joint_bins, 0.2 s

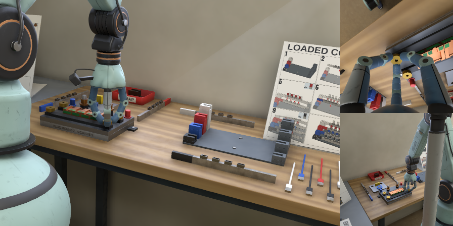R joints 4 16 135 1 21 -34, 324 -24 52, 1 0 -100, 87 49 0, 18, tips 0 -17 146, 15 8 146, -15 9 146. Torso joints 286. Base. Camera -483 -500 381, 89 34 -31, 37 -92 7

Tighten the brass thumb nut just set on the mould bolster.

129 128 128 131 128 212 6 128 128 128 128 128 128 128 128 128 128 128 128 128
